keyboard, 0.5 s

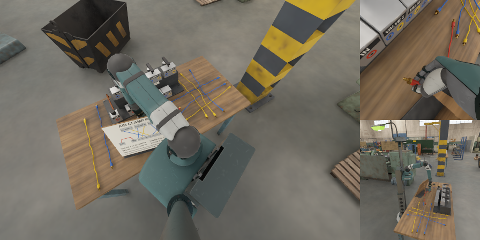R -299 925 443, -48 81 -33, 75 58 32, 9, tips 15 32 124, 22 56 126, 5 57 125. Base. Head -51 63. Camera 1811, 0 89 45, 100 0 0

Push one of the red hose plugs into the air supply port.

> a5 f7 w7 e4 l1 x9
